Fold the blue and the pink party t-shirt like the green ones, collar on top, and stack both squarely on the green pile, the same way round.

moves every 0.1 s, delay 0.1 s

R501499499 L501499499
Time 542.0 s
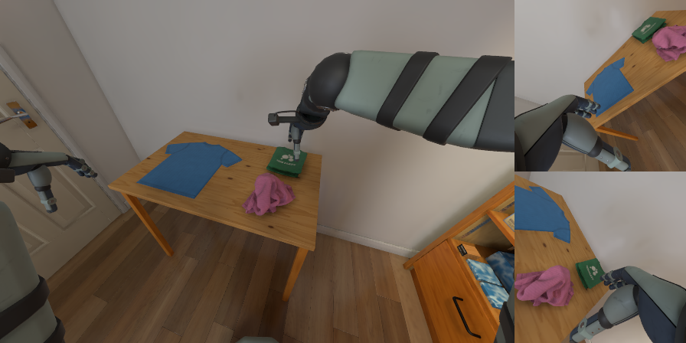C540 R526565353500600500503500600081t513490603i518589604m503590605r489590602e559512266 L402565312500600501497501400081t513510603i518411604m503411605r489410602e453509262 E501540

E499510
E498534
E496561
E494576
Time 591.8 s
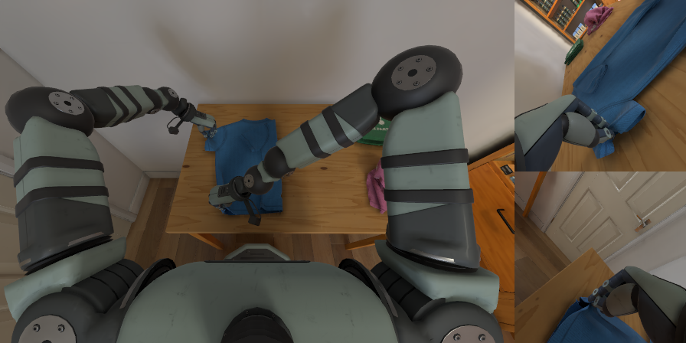C560 R472630292491600500400491503000t509537603i517536603m502544608r489538602e551535302 L454631365496600500402496482000t512471605i514459605m505460606r489462603e418548301 E500560

L505486500
L505488500500500502500
L503492500
hold
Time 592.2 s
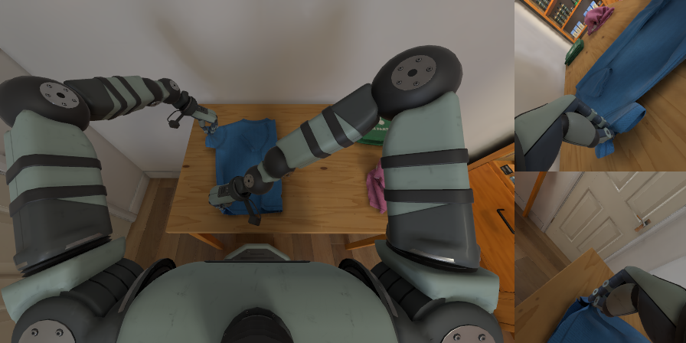C560 R472630292491600500400491503000t509537603i517536603m502544608r489538602e551535302 L456625365493600500402493482000t512471605i514459605m505460606r489462603e420544300 E500560

hold
hold
hold
R502498499500500501500 L506493499500500502500
R504497499500500502500 L511486499500500503500
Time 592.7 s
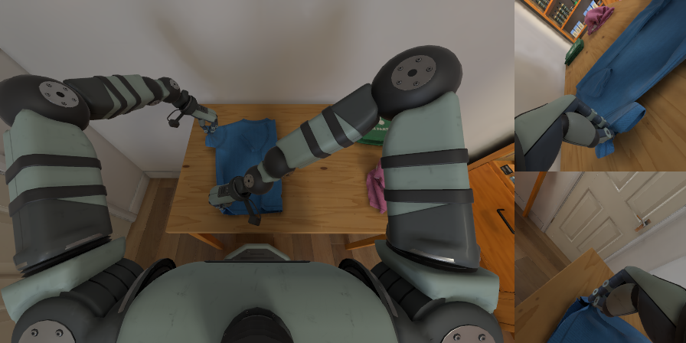C560 R472630292491600500400491503000t509537603i517536603m502544608r489538602e551535302 L456625365493600500402493482000t512471605i514459605m505460606r489462603e421543300 E500560

R506497499500500503500 L515482499500500504500
R506496499500500503500 L517482500500500505500
R507496500500500503500 L519483500500500506500
R508496500501500504500 L521485500500500506500
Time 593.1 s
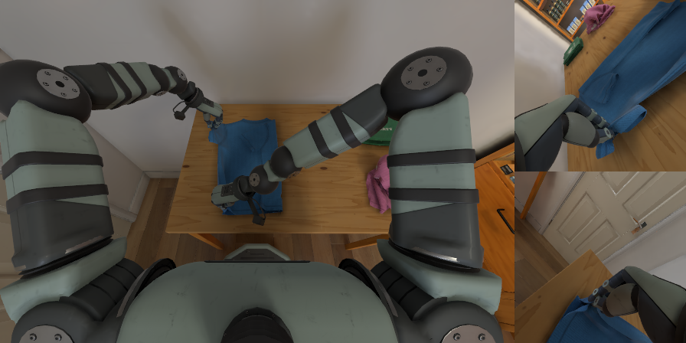C560 R474629292487599500401487503000t509537603i517536603m502544608r489538602e555536302 L461618366486599500403486482000t512471605i514459605m505460606r489462603e426538300 E500560

R509496499500501505500 L526486500500500506500
R511496499500501505500 L531487500500500506500
R513496499500500505500 L534489500500500507500
R514497499500499505500 L536493499500500508500
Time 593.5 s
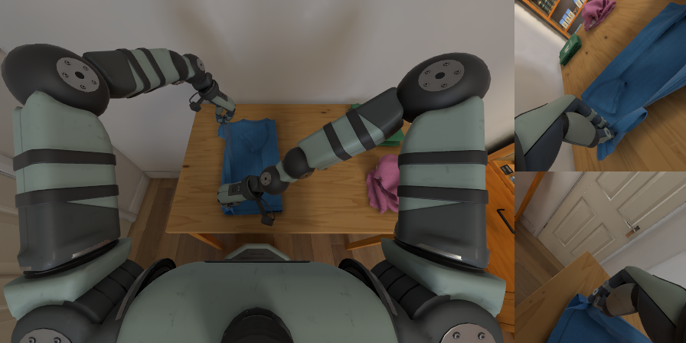C560 R478627293480598500402480503000t509537603i517536603m502544608r489538602e562537302 L472613366477597500404477482000t512471605i514459605m505460606r489462603e436534300 E500560

R515499499500500506500 L537498499500500507500
R515502499500500506500 L536504499500500507500
R514505499500500505500 L535510499500500506500
R513506500500500505500 L533514499500500506500
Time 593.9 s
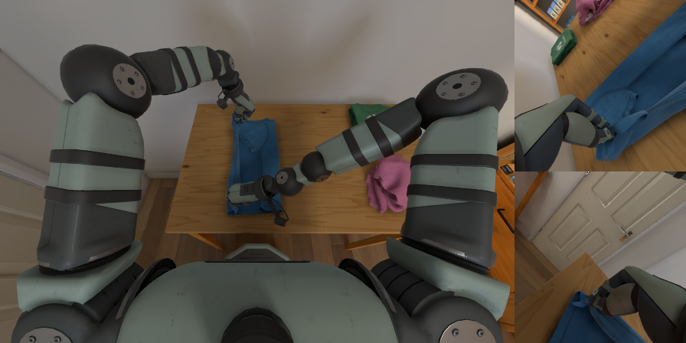C560 R484627293472596500404472503000t508537603i517536603m502544608r489538602e573542302 L487613366466594500408466482000t512471605i514459605m505460606r489462603e450535301 E500560

R512506499500500505500 L529517499500500506500
R510506499500500505500 L525517499501500505500
R508507500500500505500 L521518499501500504500
R507507500500500504500 L517518499500500503500
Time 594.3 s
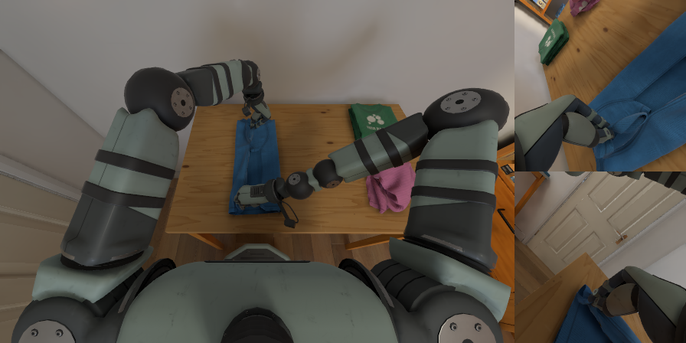C560 R488630292465594500406465503000t508537603i517536603m502544608r489538602e581549301 L499620366458591500411459482000t512471605i514459605m505460606r489462603e463542303 E500560

R506506499500500503500 L514519499500500503500
R504505499500500503500 L512519499500500503500
R503506499500500503500 L509519498500500502500
R503506499500500503500 L507517498500500502500
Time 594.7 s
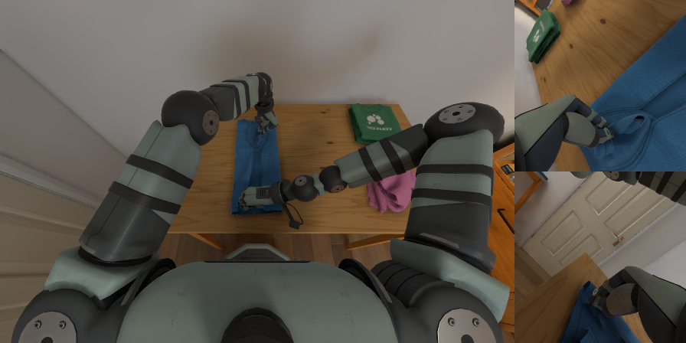C560 R491633293460592500408460503000t508537603i517536603m502544608r489538602e586554300 L505629367454589499413455482000t512471605i514459605m505460606r489462603e471551303 E500560

L503510499
L500503498
hold
hold
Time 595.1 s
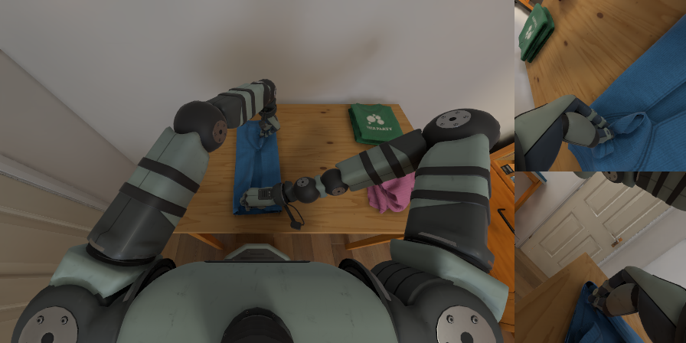C560 R492634293458591500409458503000t508537603i517536603m502544608r489538602e588557300 L507633366453588499413454482000t512471605i514459605m505460606r489462603e474556303 E500560

hold
hold
R498500500 L498499499
L497500499
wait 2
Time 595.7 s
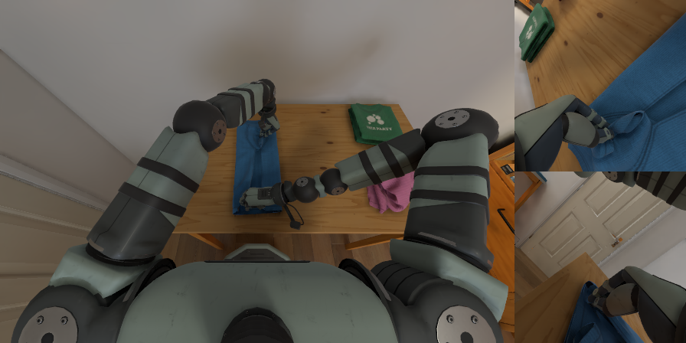C560 R491634293458591500409458503000t508537603i517536603m502544608r489538602e587557300 L506633367453588499413454482000t512471605i514459605m505460606r489462603e474556304 E500560

hold
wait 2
Rt509530482i497484490m502484491r500501501 L498498499500500496500t502481493i502510496m499504497r500498500
R498499499500500499500t506516492i499497497m501494495r500508501 L496497500500500491500t501494497i502499500m499492500r499490501
R497499499500500498500t505495500i500513502m501506498r500512501 L495496500501500489500t501510499i502480502m499482500r499476501
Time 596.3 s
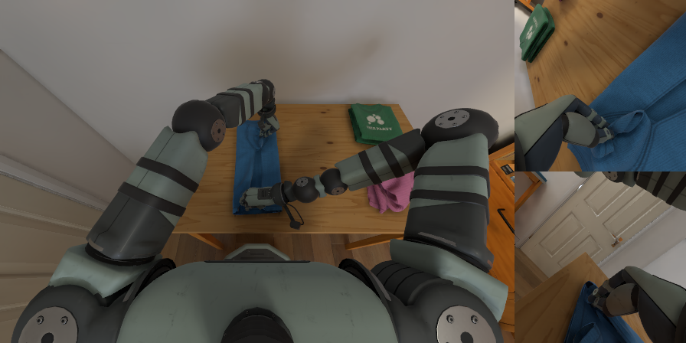C560 R491634293458591500409458503000t508537603i517536603m503544608r489538602e587557300 L506633367455589499412456482000t512471605i515459605m505460606r489462602e472555304 E500560

Rt504485501i501519502m501511499r500513500 L495497499501500489500t500517499i501475500m499475500r500474500
R499500499501500499500t505482502i501519502m501511498r500512500 L496497499500500490500t500519500i501476499r500484499
R499499499501500498500t505485502i500516501m500507499 L496497500500500490500t500511500i501487498m500488499r501491499
R499499499500500498500t501495501i500505500m500502499 L496498500500500489500r501496499
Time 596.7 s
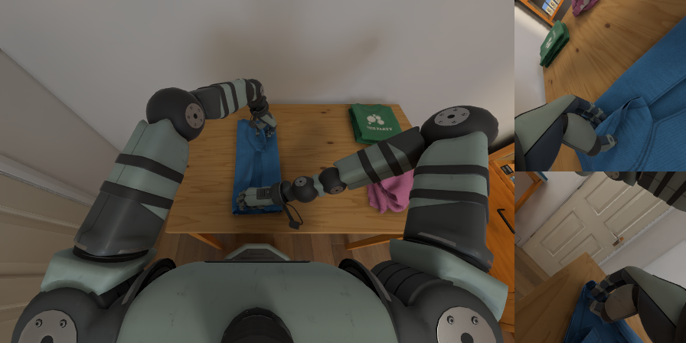C560 R491634293460592500409460503014t512527604i518552605m504554606r489552603e587556301 L506632367470595500406470482035t512484604i517438606m503437606r489437603e464552306 E500560

R498499499 L495499500500500489500i500499500
R498500499500500499500t499502500i500497500 L494500501500500490500
R498500499500500498500 L495500501501500490500r500499500
R499499499500500498500 L495500500501500490500
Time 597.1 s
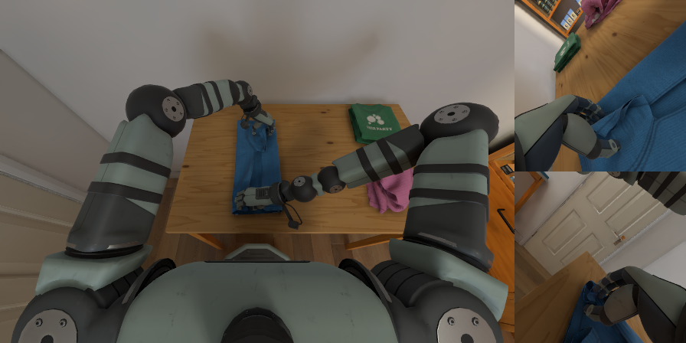C560 R491634293462592500408462503023t513522605i518557605m503556605r489556603e585555301 L505632368485599500403485482044t513489604i518432605m504433605r490433602e455552308 E500560

R499499499 L494500501500500490500
R499499499500500499500 L494500501500500490500
R499500499500500498500 L494501501500500490500
L493501501500500490500
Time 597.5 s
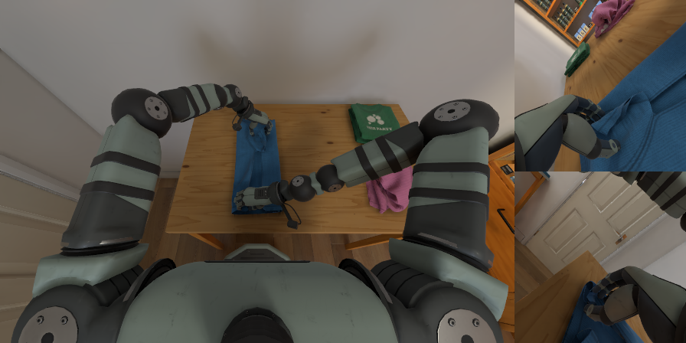C560 R490634293464593500407464503021t513522604i518556605m503556605r489556603e584554301 L503632369500600500402500482044t513489604i518433605m504433605r490433602e447554309 E500560

R499499499500500498500 L493501501500500491500
R501499499500500496500 L498501501501500494500
R503500498500500493500 L502501499
R505500498500500492500 L505501499500500499500
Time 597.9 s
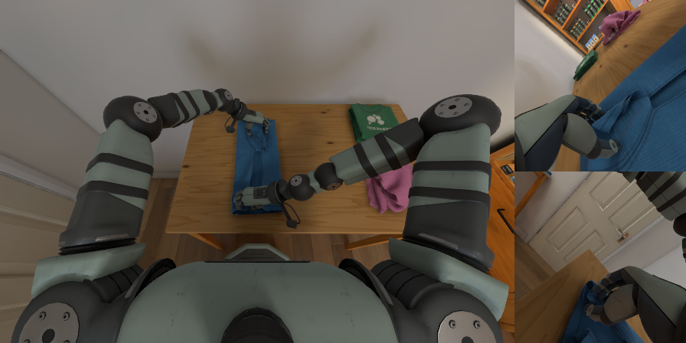C560 R491634293467595500405467503021t513522604i518556605m503556605r489556603e582551301 L502633369512599500402512482044t513489604i518433605m504433605r489432602e441558309 E500560

R506500499500500491500 L506501498
R507500499501500491500 L507500498500499499500
R507500499501500490500 L509499499500498499500
R507500499500500490500 L512499499500498500500
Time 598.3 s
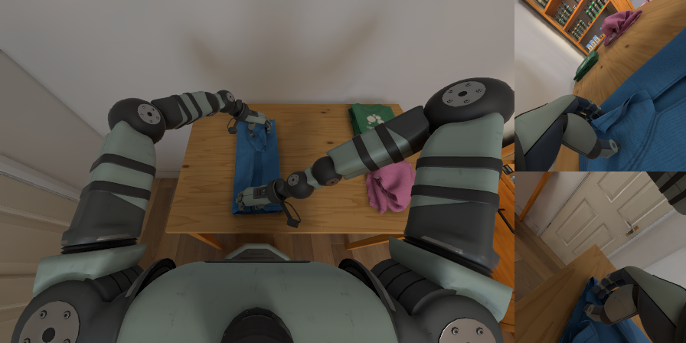C560 R494634293480598500402480503021t513522604i518556605m503556605r489556603e578544301 L504633369514599500403514481044t513489604i518433605m504433605r489432602e442559309 E500560

R507500499500500491500 L515499499500497500500
R508500499500500493500 L518499499499497500500
R509499499500500496500 L519499499499497500500
R510499499500500497500 L521499499500496500500
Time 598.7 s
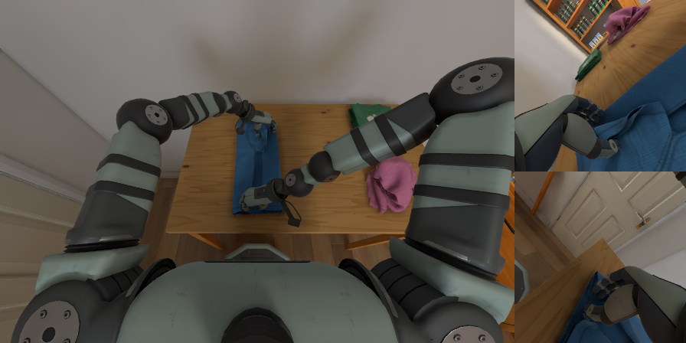C560 R497634293493600500400493503021t513522604i518556605m503556605r489556603e573537299 L511633370514599500404514477044t513489604i518433605m504433605r489432602e446560310 E500560

R510499499500500496500e506497496 L521499499500496500500
R510499499500500496500e505497496 L519499498500496500500
R509499500500500497500i500501500 L515499498500496500500
R509498500 L510497497500497501500
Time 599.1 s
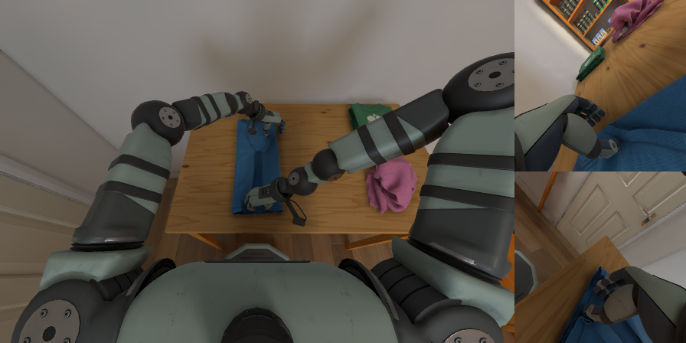C560 R502634293498600500400498503021t513522604i518556605m503556605r489556603e575534297 L519633369514599500405513472044t513489604i518433605m504433605r489432602e452561310 E500560

R509497501500500499500t500499500i500502500m500501500r500502500 L506495496500497502500e503497499
R508494503500500499500i500501500 L503486490500497504500
R508491504t500498500i500501500m500502500 L501477483500498507500
R507490506 L499475477499498508500
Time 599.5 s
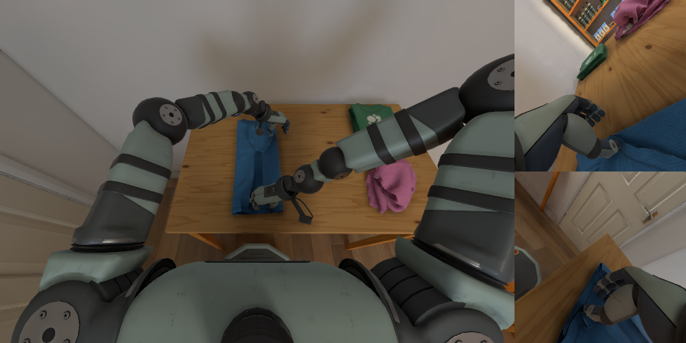C560 R506633293500600500400500503023t513522604i518557605m503557605r489558603e578533295 L523631368510599501406510467044t513489604i518433605m504433605r489432602e453557309 E500560

R508491506i500501500r500501499 L498478475499499507500t500499500i500502500m500501500r500501500
R507493507t500499500i500501500m500501500 L493485475500501504500t500495500
R507494508t500498500i500502500m500502500r500502500 L487491475500503502500t500499500i500501500
R506495508500501500500 L480494475500505500500t500498500i500501500r500501500
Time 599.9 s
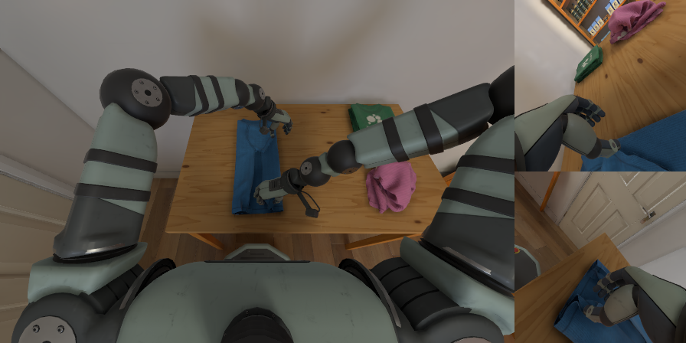C560 R509629297500600500400500503025t513521604i518558605m503558605r489559602e582530292 L521622358500600500406501466042t513488604i517434605m504433605r490433602e451543305 E500560

R505497506 L475494474500505500500t500493499i500505500m500502500r500502500
R505498505500501499500i500501500 L469495473500504500500t500499500i500502500
R506497506501502499500t500499500i500501500m500501500r500501500 L466496473500504500500t500496500i500503500r500502500e467487490
R505497507501502500500i500501500 L462497473500504500500t500502500i500499500m500502500e465489488
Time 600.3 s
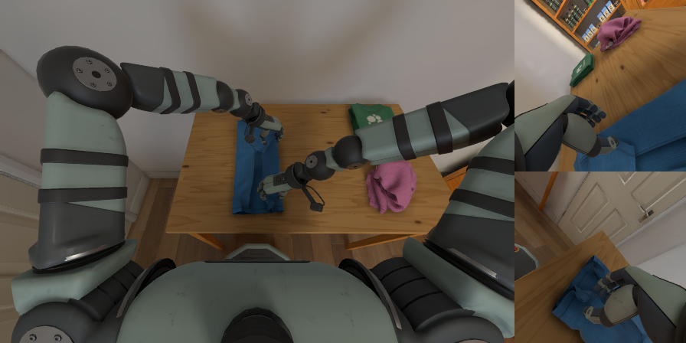C560 R512628300500600500400500504028t512519604i518560605m503560605r489560602e585529289 L510620347500600501404500472034t513483604i517437605m504435605r490435602e441534301 E500560

R504498506t500498500i500501500m500501500r500502500 L461498473500504500500t500501500i500501500m500501500r500502500e466490486
R504498506500501500500m500501500 L460498473499504500500m500502500e467491484
R505499505i500501500m500501500 L460499474499504500500t500500501e467492483
R504499505500501500500 L460499475500504501500t500498500i500501500m500500501r500501500e468494482
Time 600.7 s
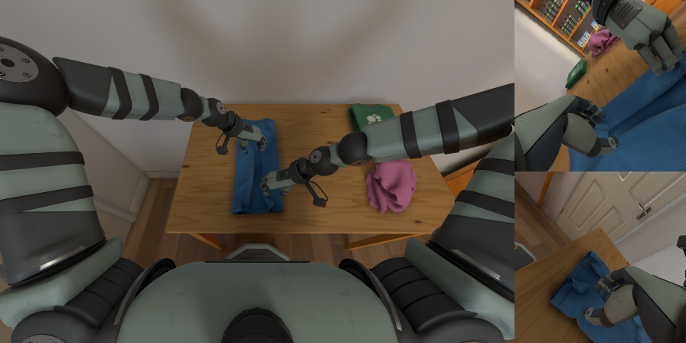C560 R514627303500600500400500506031t512518604i518561605m503561605r489562602e587529288 L494619336500600500403500478035t513484604i517437605m504436605r490436602e426529294 E500560

R503499504500501500500 L464499478500503501500t501492499i500504499m500501500e472495482
R502499503500501500500 L478500486t500499500i501500500
L493500494t500502500i500499500
R501500500
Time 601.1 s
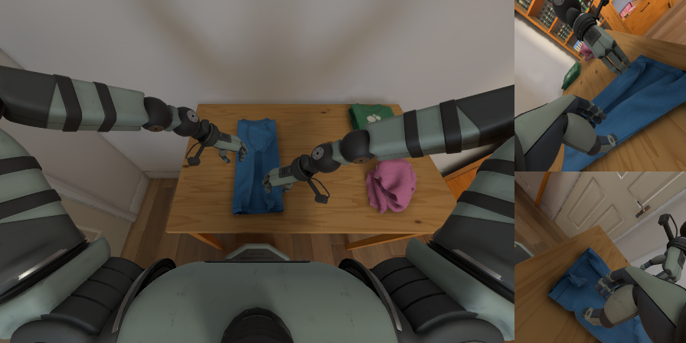C560 R516627305500600500400500508032t512517604i518562605m503562605r489562602e589530288 L480619328500600500402500481029t513480604i518440605m504437605r490437602e414527287 E500560

L501499500
hold
hold
R500499498
